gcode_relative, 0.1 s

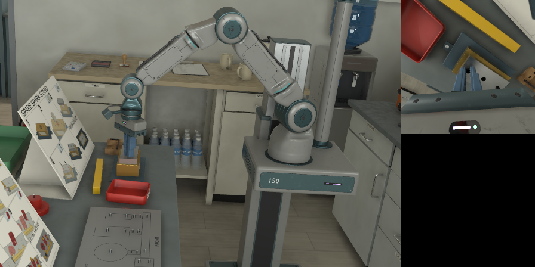R 119 -544 84, 0 -1 -100, -76 -65 0, 8. Base. Camera 1688 -457 734, -94 8 -34, 6 99 9

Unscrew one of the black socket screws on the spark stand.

G91 G1 X0.0 Y0.0 Z0.0 A-0.1 B-0.1 C12.8 S0.3
